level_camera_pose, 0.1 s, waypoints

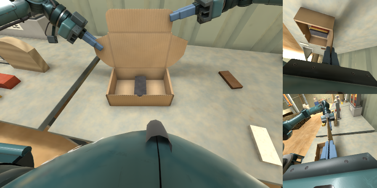R 103 126 424, -95 31 -1, -1 2 100, 2. L -162 226 422, 71 71 1, -2 1 100, 2. Base. Head 6 51. Camera 1257, 0 78 63, 100 0 0
R526532356405531499499502600002 L460557355571571501498501600002 B500500500 E500500

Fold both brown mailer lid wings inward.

R526532356405531499499502600000 L459556356571571501498501600000 E502496
